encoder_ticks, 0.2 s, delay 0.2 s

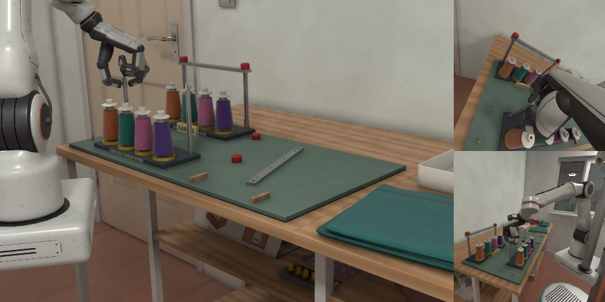R joints -81 13 99 -60 72 68, 270 548 167, 0 -2 -100, 99 17 -1, 4, tips 23 47 155, 26 85 156, 9 61 100, -14 58 86, -30 56 79. Torso joints 424. Base. Camera 281 -1173 466, 15 95 -28, 99 -17 -3
1131,2198,3177,1362,2871,2825,4,23,47,155,26,85,156,9,61,100,-14,58,86,-30,56,79,424,0,0,2048

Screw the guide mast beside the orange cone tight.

1213,2105,3290,1586,2531,2481,4,24,48,155,26,84,156,9,61,104,-14,57,93,-30,56,84,424,0,0,2048
